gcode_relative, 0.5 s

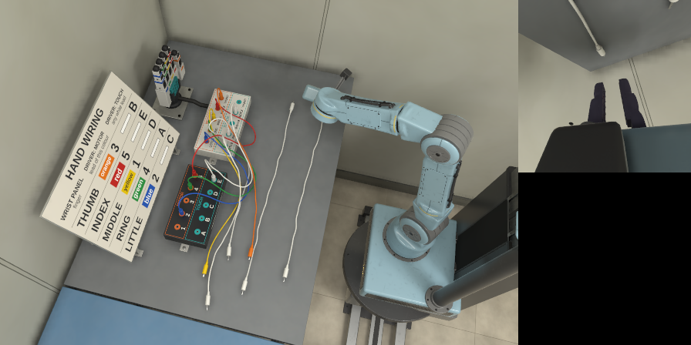R 431 -286 92, 0 -68 -73, 99 -11 11, 20. Base. Camera 468 594 1296, 9 -43 -90, -97 -23 1

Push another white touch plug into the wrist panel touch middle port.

G91 G1 X-8.9 Y-12.7 Z-33.1 A-6.7 B5.3 C5.0 S19.5
